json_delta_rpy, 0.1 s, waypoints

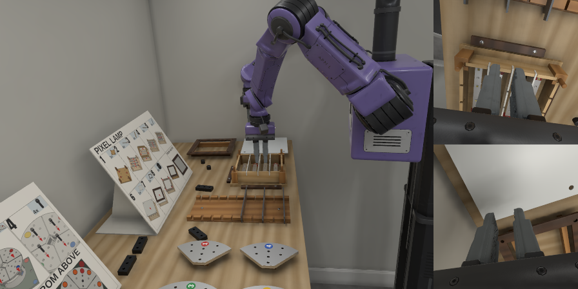R 531 -340 130, 0 0 -100, 0 100 0, 23. L 405 47 109, 0 -1 -100, 99 17 0, 17. Base. Camera 169 1060 531, 34 -88 -33, -94 -33 -8

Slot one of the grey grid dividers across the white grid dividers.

{"right": {"position": {"x": -0.7, "y": 0.1, "z": 0.2}}, "left": {"position": {"x": 5.4, "y": 91.6, "z": -0.4}, "rotation": {"roll": 0.1, "pitch": 0.2, "yaw": -0.4}}, "base": {"forward": -0.5, "left": 0.0, "turn_left": 0.0}}
